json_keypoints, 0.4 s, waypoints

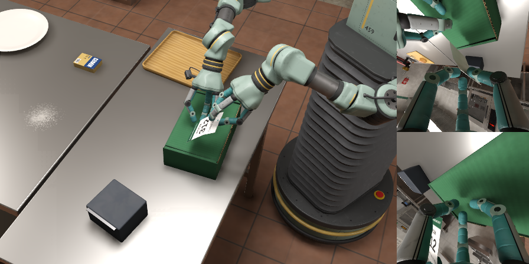R 723 -125 991, 51 35 -79, -82 49 -30, 21, tips 0 -17 146, 17 14 148, -15 9 146. L 742 -29 1102, 61 -31 -73, -34 73 -60, 14, tips 0 18 146, 12 -7 147, -11 -7 147. Base. Camera 1285 591 2019, -39 -51 -77, -81 59 3
{"right": {"points": [662.4, -166.9, 1085.3, 739.9, -134.8, 997.0, 706.2, -114.5, 984.5], "thumb": [0.0, -16.8, 146.3], "index": [16.9, 14.0, 148.1], "middle": [-14.9, 8.7, 146.1]}, "left": {"points": [668.8, 7.3, 1189.8, 736.7, -17.2, 1092.4, 748.3, -41.7, 1112.5], "thumb": [0.0, 17.6, 146.5], "index": [12.0, -7.0, 146.8], "middle": [-11.4, -6.8, 146.9]}, "base": [0.0, 0.0, 0.000]}

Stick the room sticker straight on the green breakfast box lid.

{"right": {"points": [702.5, -223.8, 1139.3, 779.0, -190.8, 1050.7, 746.9, -171.6, 1038.9], "thumb": [0.0, -16.7, 146.2], "index": [15.4, 9.2, 147.1], "middle": [-15.2, 8.1, 146.0]}, "left": {"points": [666.7, 2.5, 1189.2, 736.3, -25.8, 1094.9, 744.4, -42.8, 1108.9], "thumb": [0.0, 17.9, 146.2], "index": [4.6, -2.5, 146.4], "middle": [-3.8, -2.2, 146.5]}, "base": [0.0, -0.3, -0.001]}
